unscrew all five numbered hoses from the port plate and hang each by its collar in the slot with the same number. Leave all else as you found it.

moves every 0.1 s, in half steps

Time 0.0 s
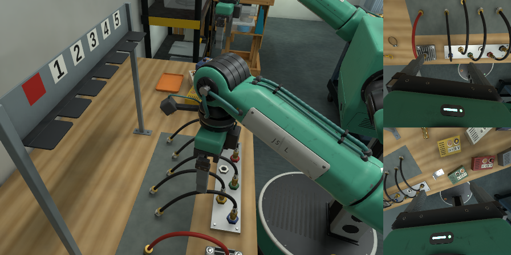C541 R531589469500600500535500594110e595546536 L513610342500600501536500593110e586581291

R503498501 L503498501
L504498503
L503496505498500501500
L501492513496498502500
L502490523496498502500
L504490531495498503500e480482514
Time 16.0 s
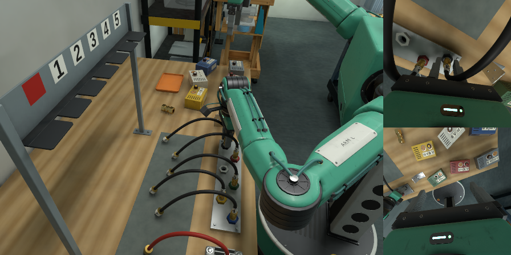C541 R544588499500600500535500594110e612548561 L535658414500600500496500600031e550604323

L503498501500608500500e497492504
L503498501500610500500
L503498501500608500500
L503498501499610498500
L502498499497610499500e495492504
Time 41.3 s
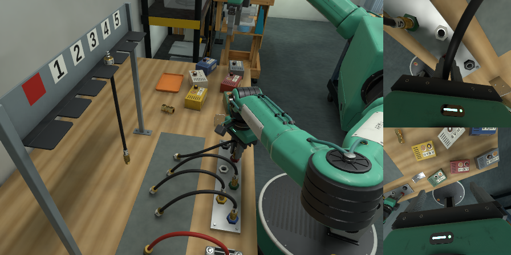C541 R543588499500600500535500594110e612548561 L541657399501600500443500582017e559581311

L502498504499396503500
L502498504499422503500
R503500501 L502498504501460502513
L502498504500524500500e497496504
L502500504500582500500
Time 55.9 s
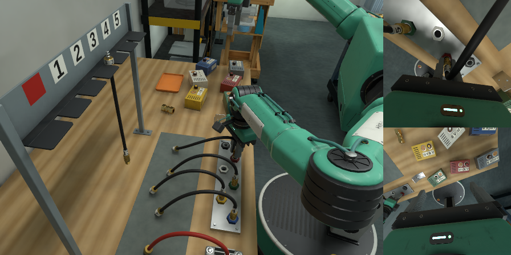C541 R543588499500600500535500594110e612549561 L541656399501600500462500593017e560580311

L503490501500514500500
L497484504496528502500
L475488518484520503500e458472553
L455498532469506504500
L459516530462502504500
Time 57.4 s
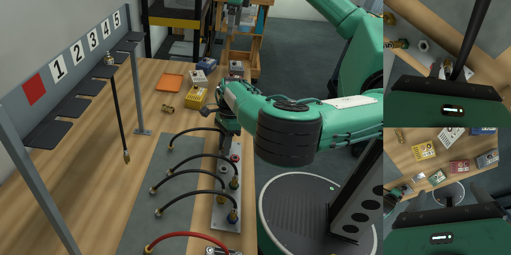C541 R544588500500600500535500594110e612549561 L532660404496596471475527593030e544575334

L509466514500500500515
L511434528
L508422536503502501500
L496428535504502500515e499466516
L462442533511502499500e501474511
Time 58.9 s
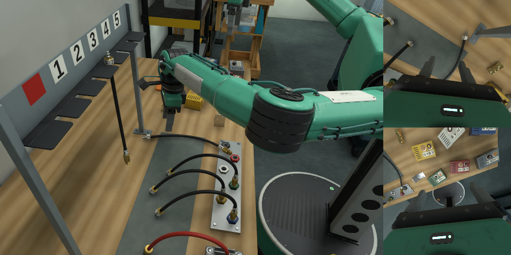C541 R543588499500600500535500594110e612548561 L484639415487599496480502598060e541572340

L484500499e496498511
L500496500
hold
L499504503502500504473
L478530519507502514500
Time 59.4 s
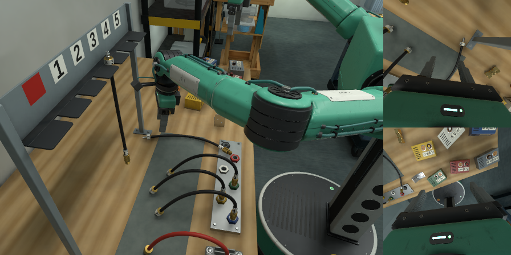C541 R544588499500600500535500594110e612548561 L479640415485599497480500598056e541572341

L457556536510504526500
L449568542509506529500
L453564537510506526500
L465554525508504518500e487528524
L477542513504502509500
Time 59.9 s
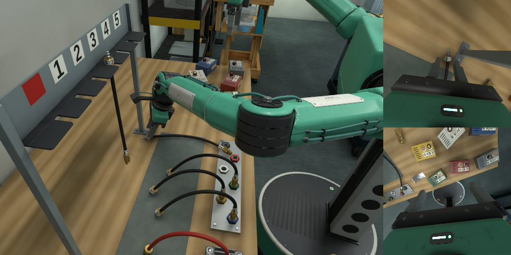C541 R543588499500600500535500594110e612548561 L467657423464593506486488598033e538581346

L484538508
L486536504
L492520502
hold
L503500501
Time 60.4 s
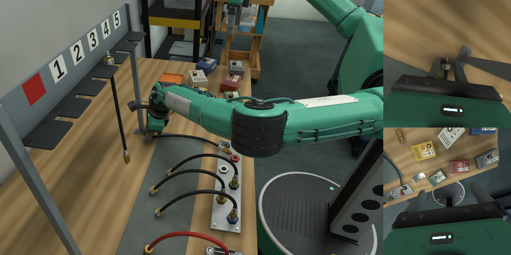C541 R544588499500600500535500594110e612548561 L463664424463593507486487598033e536584349

L503500501501500502467
hold
hold
hold
hold
hold
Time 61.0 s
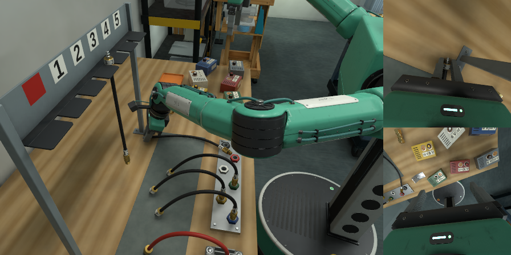C541 R544588499500600500535500594110e612548561 L463664424462592507486487598019e536585348

L516456497496502515500
L532414494493504532500e518454463
L540394492494504538500e522446461
L540398492493504536500
L537402494493504536500
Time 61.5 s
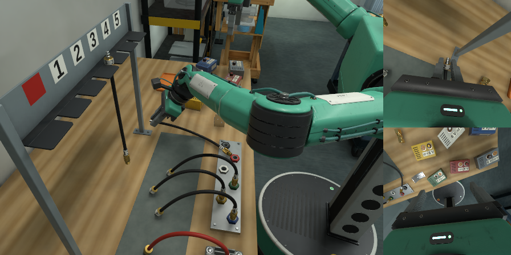C541 R544588499500600500535500594110e613548561 L472641423437578504494489599019e541574339

L537404494493504536500
L539402493491504537500e518468478
L539400493493504536500e518468483
L539396493493504536500e519470480
L535398490494504538500e519476480
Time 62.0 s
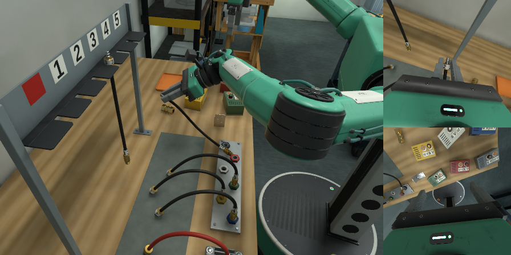C541 R544588499500600500535500594110e612548561 L482614421414551504501495600018e547566331

L531396486495504537500e521480475
L527394483495506537500e524484471
L518388476495506537500e529488462
L507390468498508534500e535496457
L494392459502510532500e542508447
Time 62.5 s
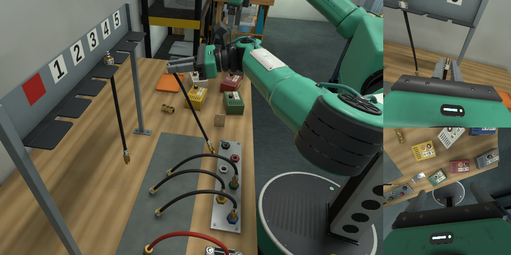C541 R544588500500600500535500594110e612548561 L486585414402520509509499600018e556562320

L483398450502510532500e545516441
L477410440502508528500
L471422429502508523500
L471446423501506517500
L473466422501504513500
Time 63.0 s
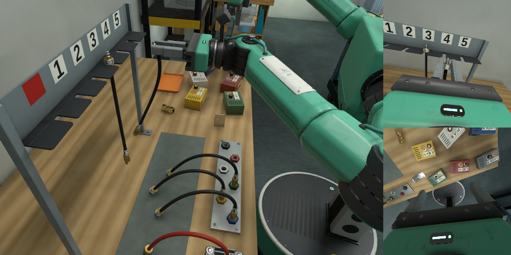C541 R544588499500600500535500594110e612548561 L478565395401498516516500599018e570570303

L470480421502502508500
L470490421e539530466
L472494420502500504500e537526471
L471494419500500504500
L470496421
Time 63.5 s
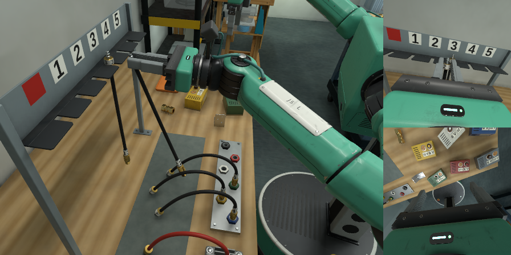C541 R544588499500600500535500594110e612548561 L469563372402494517517500599018e581580294

L472496425502500504500
L485496454
L499496487
hold
L504496503
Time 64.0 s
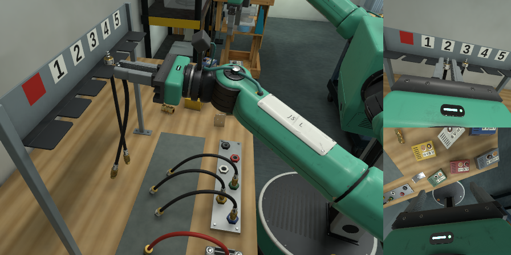C541 R544588500500600500535500594110e612548561 L466563364402493516516500599018e585584291

hold
hold
hold
hold
hold
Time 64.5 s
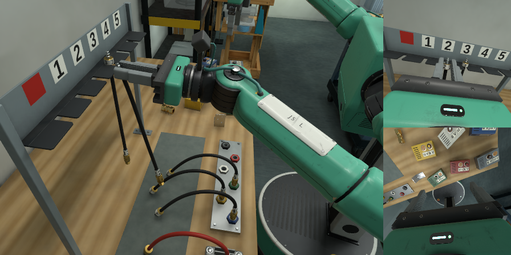C541 R543588499500600500535500594110e612548561 L466563364402493516516500599018e585584291

L485496505
L466496507
L460496510
L462496509
L463494506
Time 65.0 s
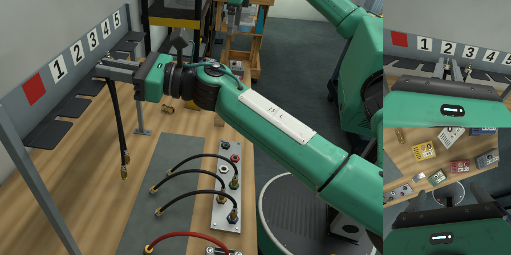C541 R543589499500600500535500594110e612548561 L457563366402493516516500599018e579580295

L465498505e471476522
L478504506
L495510503498498501500
L503510501
L503502501500500500522
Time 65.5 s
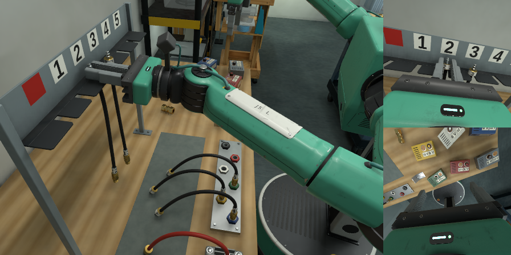C541 R544588499500600500535500594110e612548561 L451565366402492516516500599018e576578297

hold
hold
hold
hold
hold
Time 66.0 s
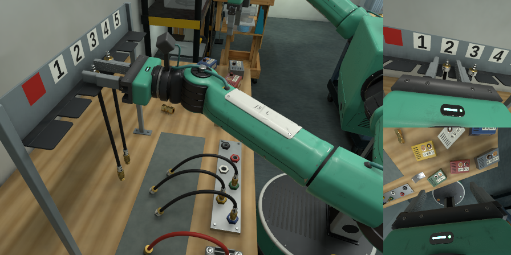C541 R544588499500600500535500594110e612548561 L451565366402493516516500599040e576578297

hold
hold
L505496502
hold
hold
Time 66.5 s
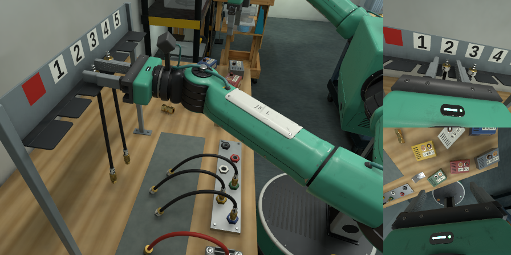C541 R544588499500600500535500594110e612548561 L451565366402493516516500599040e576578297

hold
L549494492
L593492487499500498500
L607504488495502489500
L598524496493504479500
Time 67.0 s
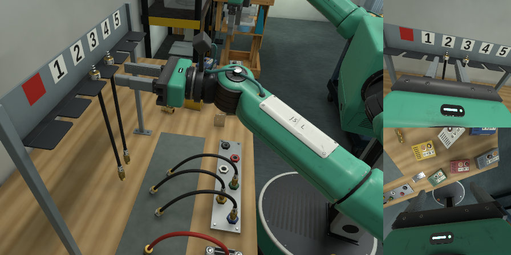C541 R544588499500600500535500594110e612548561 L467565364401496516516501599040e586585291

L580542505489506472500
L562552511487508467500
L554554512486508465500
L554552512486508465500
L555552510486508465500
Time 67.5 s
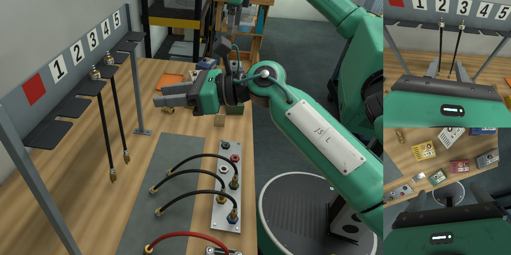C541 R543588499500600500535500594110e612548561 L486581366407531521525507597040e593591287

L555550510487508467500
L553550509487508467500
L553550509486508465500
L554550508486506465500
L554548508486506465500
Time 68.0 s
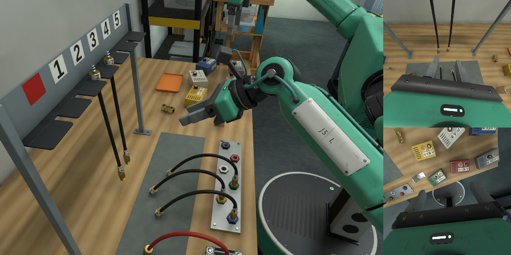C541 R544588499500600500535500594110e612548561 L500595368424562521534510594040e595592287

L554548508488508464500
L554548508488508464500
L556546507487506467500
L559546508487506467500
L559548508486508465500
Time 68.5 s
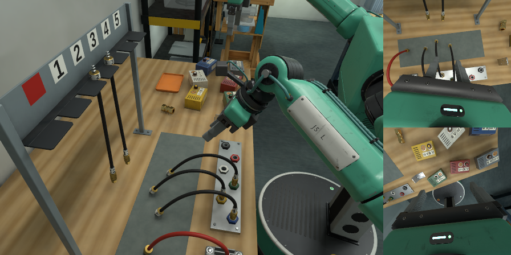C541 R544588499500600500535500594110e612548561 L514607370447583517542508590040e593590287

L558548506486508465500
L558550506486506465500
L558552506486506465500
L555558505487508467500
L553562504487508467500
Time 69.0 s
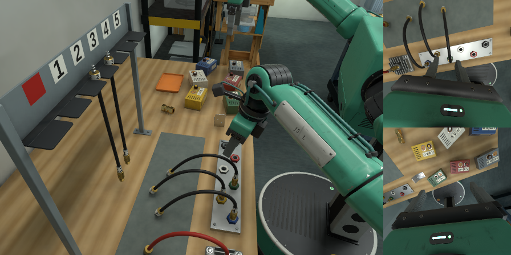C541 R544588499500600500535500594110e612548561 L530625371481598507552504585040e588588289

Re496502497 L548564504487506467500e475480514
L544564504487506468500
L527536501493504479500
L511510499
L503498501
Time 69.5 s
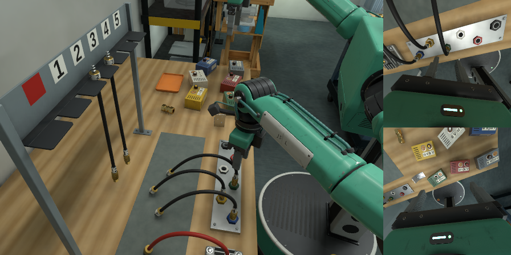C541 R543588499500600500535500594110e612548561 L537636371501600500555500583040e584585291

hold
hold
hold
L501498502
hold
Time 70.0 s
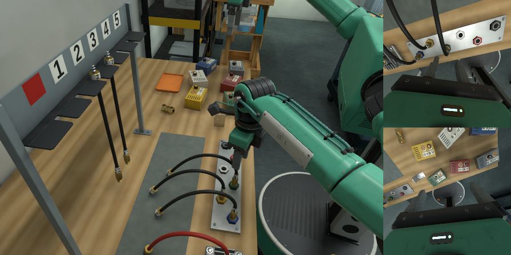C541 R544588499500600500535500594110e612548561 L537636372500600500555500583040e584585292

L501498502
hold
hold
hold
L503536501498516501500
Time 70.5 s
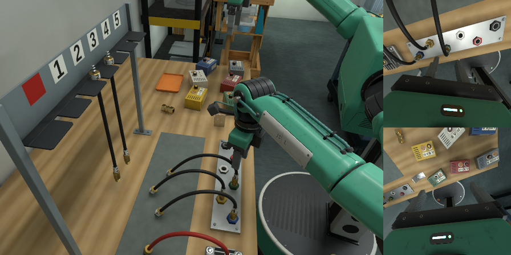C541 R544588499500600500535500594110e612548561 L537636372500600500556500583040e584585292

L501572502498530501500
L501580502500536500500
L500568500501538502492
L502552499501536502500
L503538501500540500500
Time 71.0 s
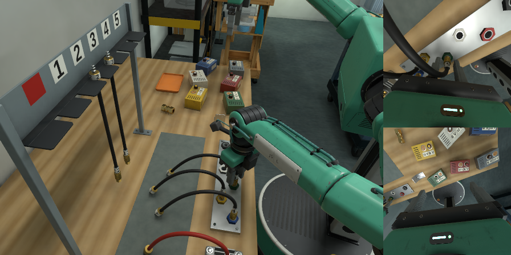C541 R544588499500600500535500594110e612548561 L537656372500600500581500558032e583587292

L503520501500566500500
L503506501500594500500
L503498501499606498500
L503498501499602498497
L503498501500564500500
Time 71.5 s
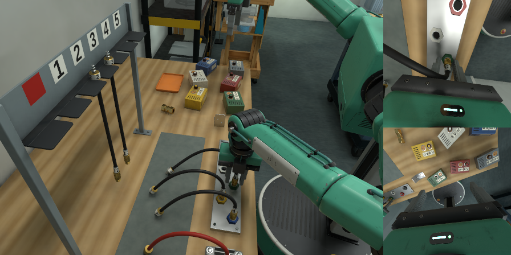C541 R543588499500600500535500594110e612548561 L537658372500600500597500477030e583588292

L503498501
hold
hold
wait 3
L503498501500502500500
hold
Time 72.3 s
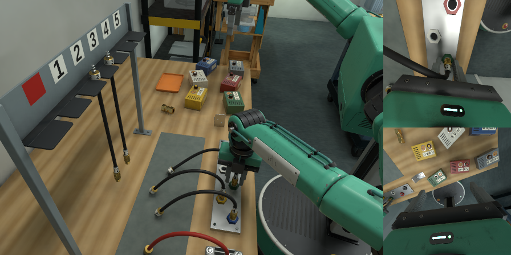C541 R544588499500600500535500594110e612548561 L537657372500600500596500474030e583588292

L504498500
hold
hold
hold
L503498501499454503470
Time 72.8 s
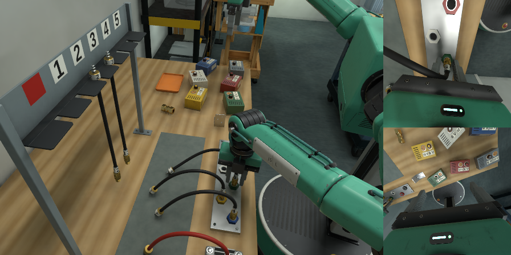C541 R544588499500600500535500594110e612548561 L537657372500600500596500473030e583588292

L503498501499406503500
L503498501501392502500
L503498501501392502500e497492504
L503498501501390502500
L503498501501390502500
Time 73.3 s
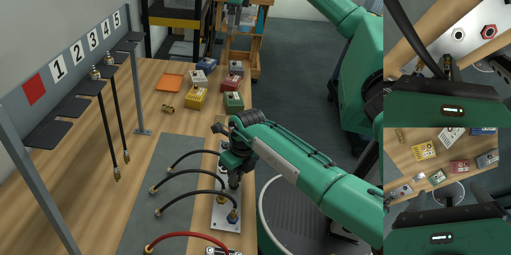C541 R543588499500600500535500594110e612548561 L537657372500600500576500564017e583587292

L503498501501390502500
L503498501499392503500
L503498501499390503500
L504498503499392503500
L504500503499392503500
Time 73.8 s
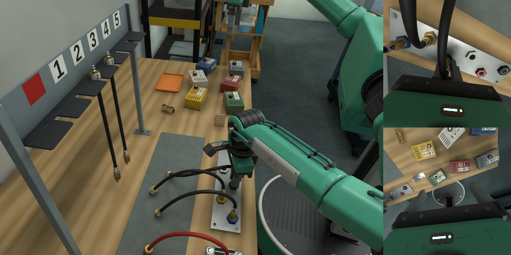C541 R543588499500600500535500594110e612548561 L537657371501600500492500600017e583588292

Re498502496 L504500503499390503500e496494502
L504500503499390503500
L504500503499398503500
L504500503501424502500
L504500503501458502513
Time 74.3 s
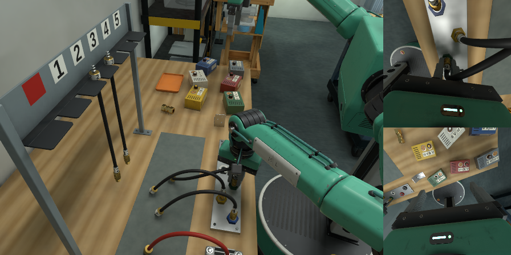C541 R544588499500600500535500594110e613548561 L537657371500600500410500543017e583588292

L502500504500522500500
L502500504500582500500
L503498501500606500500
L503498501500608500500e499492503
L503498501499608498500
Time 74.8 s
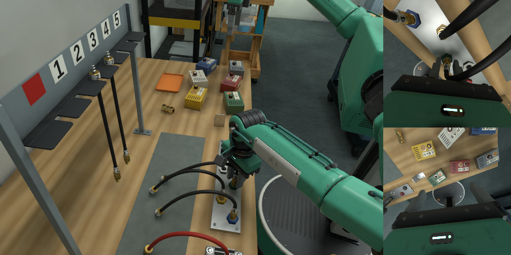C541 R544588499500600500535500594110e612548561 L537657372500600500446500584030e583588292

L503496501499610498500
L503498501499610498500
L501498502500608500500
L503498501500608500500
L502498499497610499500
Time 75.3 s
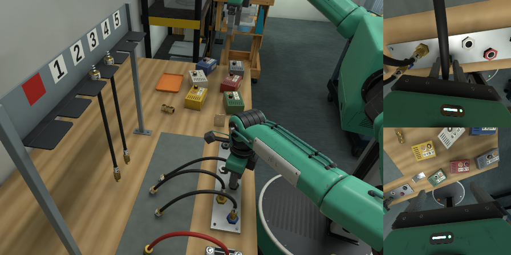C541 R543588499500600500535500594110e612548561 L537657372500600500546500589030e583588292

L502498499497610499500
Re499502498 L503498501500610500500e495492503
L503498501500608500500
L501496502500604500500
L503498501499578498500
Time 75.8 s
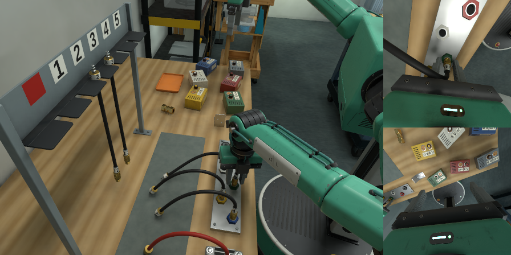C541 R544588499500600500535500594110e613548561 L537657372500600500600500505030e583588292

L503498501497542499470
L503498501498476501500
L503498501501418502500
L501498502501394502500
L503498501501390502500
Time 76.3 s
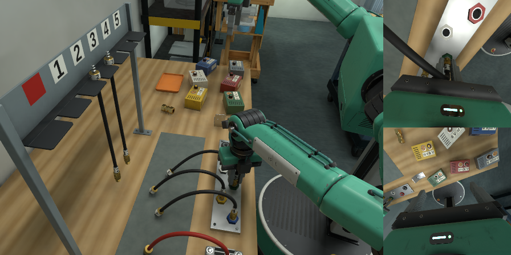C541 R544588499500600500535500594110e613548561 L537657372500600500596500528017e583588292

L503498501501390502500
L503498501499390503500e497494504
L503498501499390503500
L503500501499390503500
L503500501499390503500
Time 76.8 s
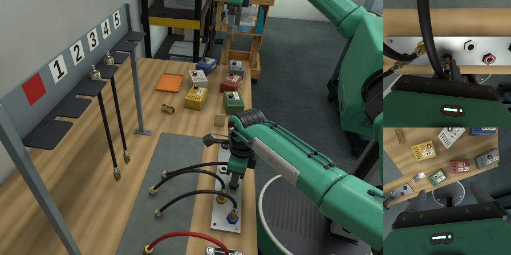C541 R544588499500600500535500594110e613548561 L537657371501600500523500597017e583588292

L503500501499392503500
L504500503499392503500
Re499502498 L504500503499392503500e495494503
L504500503499392503500
L504500503499396503500
